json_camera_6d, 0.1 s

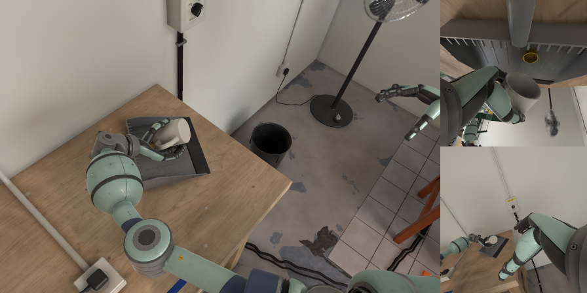R 418 -74 792, -85 48 22, -39 -85 35, 96, tips 15 -12 123, 21 106 124, 4 106 125, -13 107 122. L -146 -42 1007, 65 -62 45, -34 -76 -55, 69, tips 15 -6 124, 21 -91 125, 4 -91 125, -12 -89 122. Camera 889, 10 -59 -80
{"right": {"position": [0.418, -0.074, 0.792], "rotation": [-0.356, -0.215, -0.910, -0.389, -0.851, 0.353], "gripper": 0.096, "thumb": [0.015, -0.012, 0.123], "index": [0.021, 0.106, 0.124], "middle": [0.004, 0.106, 0.125], "ring": [-0.013, 0.107, 0.122]}, "left": {"position": [-0.146, -0.042, 1.007], "rotation": [-0.681, -0.205, 0.703, -0.344, -0.759, -0.554], "gripper": 0.069, "thumb": [0.015, -0.006, 0.124], "index": [0.021, -0.091, 0.125], "middle": [0.004, -0.091, 0.125], "ring": [-0.012, -0.089, 0.122]}}

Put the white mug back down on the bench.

{"right": {"position": [0.418, -0.074, 0.791], "rotation": [-0.355, -0.214, -0.910, -0.389, -0.851, 0.352], "gripper": 0.096, "thumb": [0.015, -0.012, 0.123], "index": [0.021, 0.106, 0.124], "middle": [0.004, 0.106, 0.125], "ring": [-0.013, 0.107, 0.122]}, "left": {"position": [-0.144, -0.048, 0.997], "rotation": [-0.662, -0.339, 0.668, -0.262, -0.731, -0.631], "gripper": 0.055, "thumb": [0.015, -0.043, 0.117], "index": [0.020, -0.068, 0.124], "middle": [0.004, -0.077, 0.124], "ring": [-0.011, -0.083, 0.122]}}
